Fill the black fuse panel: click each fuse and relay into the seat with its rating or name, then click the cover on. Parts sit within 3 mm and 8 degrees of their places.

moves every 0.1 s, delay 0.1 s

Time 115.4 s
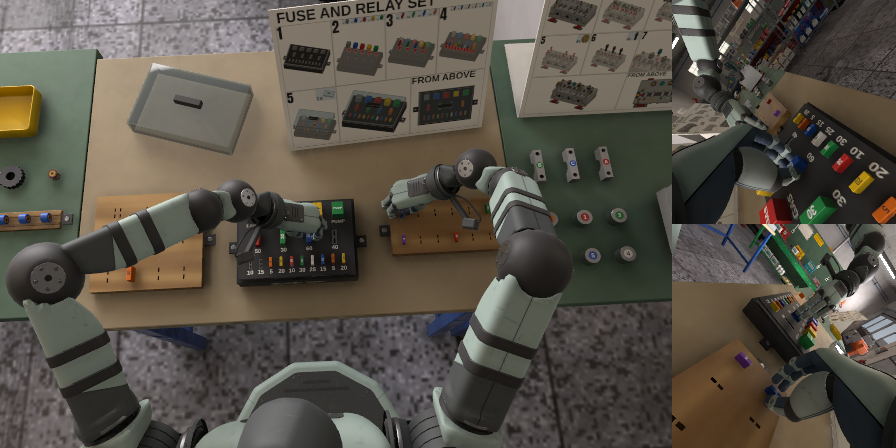C572 R532751338492600498400492496013t513526605i520553605m505552605r492534555e561663289 L484743324505600500400505494005t512469605i519451605m504451605r492464547e403668286

Rt500506500i500495500m500495500 L499498499t500500499m500499500
Rt500505500i500494500m500495500 Lt500502500i500497500m500497500
Ri500494500m500495500 Lt500503500m500496500
Rt500504498i500498499m500499499 Lm500498500
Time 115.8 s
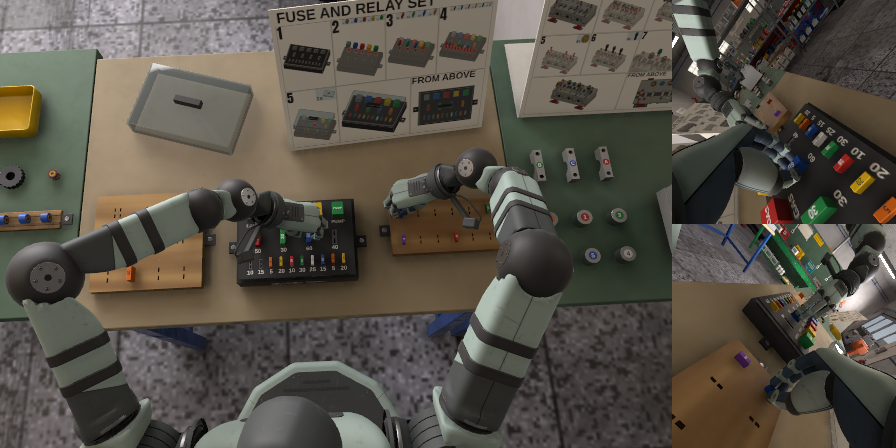C572 R532750338492600498400492496003t513532605i520547606m505548605r492534555e561663289 L483743324505600500400505493009t512470604i519449605m504449605r492464547e403668286

Rt501509497i499497498m500498498r500500499 Lt500503500r500501504
Rt501512496m500498498r500500497 L500498499m501500500
R499496499t501511496i499497498m500497498 L500492499t500503500i501499500m501499500r500500505
R499490499i499495498m499496498 L497486498r500501505
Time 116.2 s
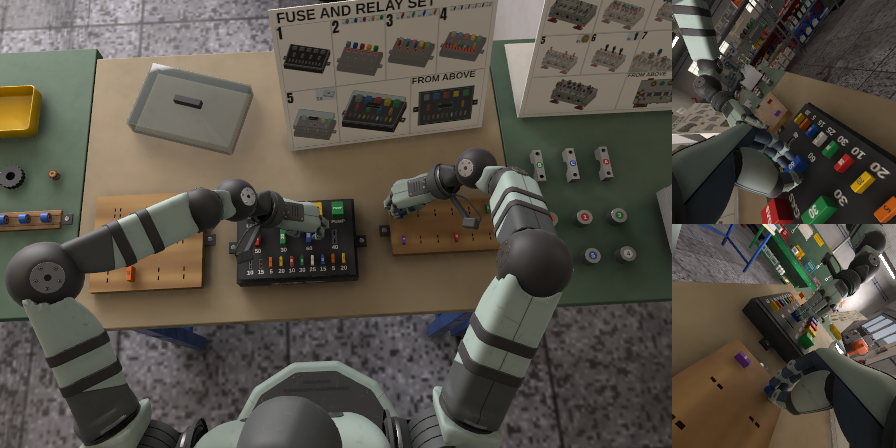C572 R532750338492600498400492496001t513533605i520546606m506547605r492534554e561663289 L483742324505600500400505493014t512474605i519447605m504447605r492465550e403668286

R498482498t501509497m499495498r500500498 L485484496r500501504
R496476497 L472486493i500499500r500501503
R489469495 L458491490e469499482
R480468491r500500498 L450497489r500500501e465503478
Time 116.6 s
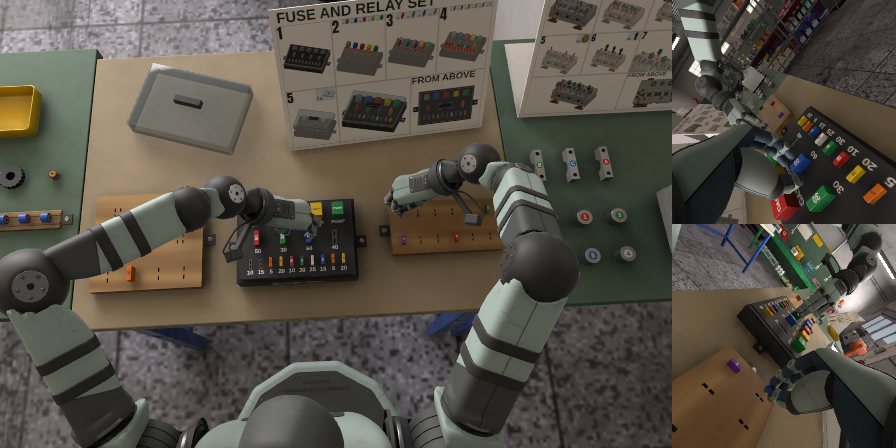C572 R531744338492600498400492496001t512533605i520547605m505547605r492534551e561659286 L478737323505600500400505493017t512476605i520446605m505446605r492466554e398665281

R468477487 L447499489e465504475
R459488483 L447500488e468504474
R454495481r500500498 L447500488499501501500e470504473
R453499480 L447500488
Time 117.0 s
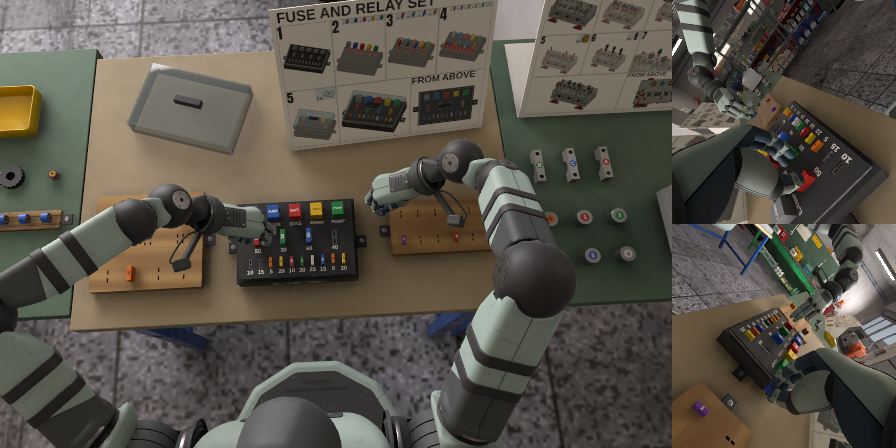C572 R519734333492600498400492496001t512533605i520546605m505547605r492534550e555651281 L457736318506600500400506493017t512476605i520446605m505446605r492466555e383666270

R453500480 L448500489
R454500480r500501499 L448499489500500501500
R453500480 L448499489
R453501480 L448500488
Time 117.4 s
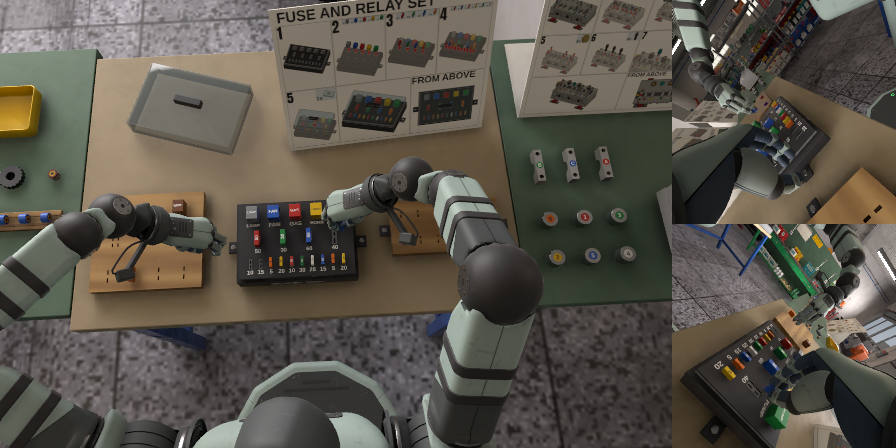C572 R499734325492600498400492496001t512533605i520546605m505547605r492534548e543645279 L434736314505600500400505494017t512476605i520446605m505446605r492466555e372668258

R454500481 L449500489
R455500481t502510497r499501499 L449500489
R455501481 L452502489e493504485
R457504482 L456506490500500502500e496504491
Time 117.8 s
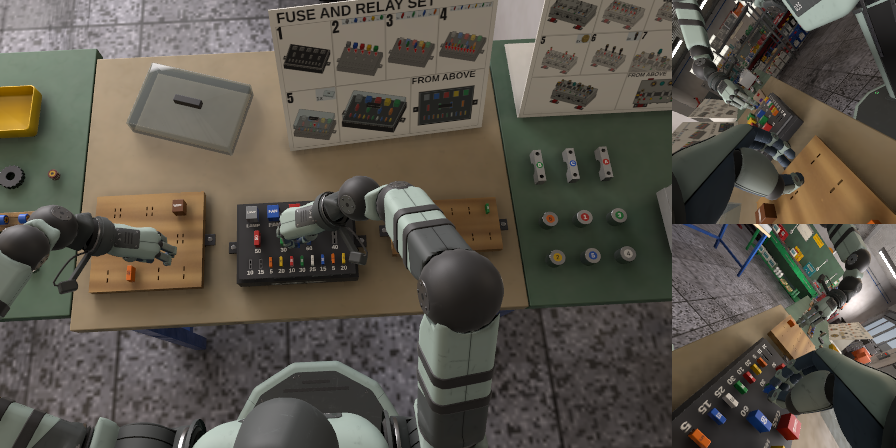C572 R479734318492600498400492496001t512533605i520546605m505547605r492535547e532643277 L412736309506600500400506494017t512476605i520446605m505446605r492466555e366670246

R466509486 L468512493
R475514489 L480515496
R486515493 L492511498
R495513496
